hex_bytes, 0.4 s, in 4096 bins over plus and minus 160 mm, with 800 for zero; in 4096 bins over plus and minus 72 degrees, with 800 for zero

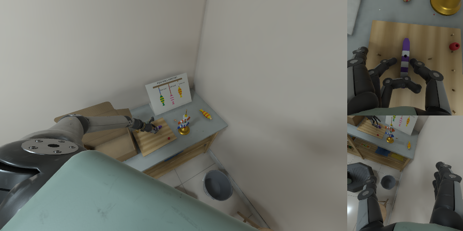R 569 337 76, -34 65 68, 66 -35 66, 126, tips 0 -75 145, 23 74 147, 0 74 147, -23 74 147. L -155 850 526, 50 80 32, 53 0 -85, 28, tips 0 20 146, 23 -84 142, 0 -26 147, -23 22 97. Base. Head 23 52. Camera 886, 0 78 62, 100 0 0

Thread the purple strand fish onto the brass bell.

800800800800800800000800800800800800800800800800800800800800800800800800800FFF8007B67F78008008008008727E0800800800800800800800800
